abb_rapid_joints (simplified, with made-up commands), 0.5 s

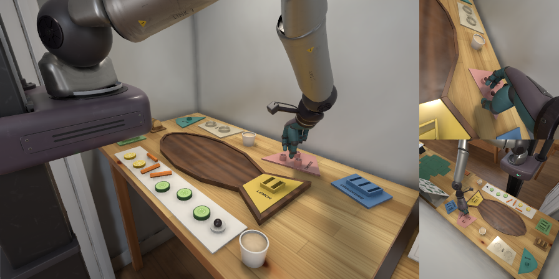R joints 57 75 43 82 -10 28 -81, 569 -156 74, -1 0 -100, 69 72 0, 33, tips 16 25 123, 23 74 125, 6 73 124, -10 40 65, -21 39 59. Torso joints 873. Base. Camera -48 -497 413, 58 70 -40, 76 -65 -2
MoveAbsJ [57.2,75.5,43.1,82.4,-10.0,27.8,-80.9], v10, fine, tool0;
g_MoveTo 33.5;
Set_thumb [15.6,24.6,123.2];
Set_index [23.2,73.5,124.6];
Set_middle [6.3,72.6,124.0];
Set_ring [-9.6,40.4,65.2];
Set_little [-21.4,39.1,58.9];
Set_torso [872.6];
Set_base [0.0,0.0,0.0];

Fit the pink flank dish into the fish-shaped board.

MoveAbsJ [39.4,72.7,30.8,76.3,0.5,9.8,-54.7], v200, fine, tool0;
g_MoveTo 41.9;
Set_thumb [14.7,18.5,124.1];
Set_index [24.2,75.2,125.5];
Set_middle [6.3,75.4,125.0];
Set_ring [-9.7,40.5,65.8];
Set_little [-20.8,39.2,59.2];
Set_base [0.1,0.0,0.0];
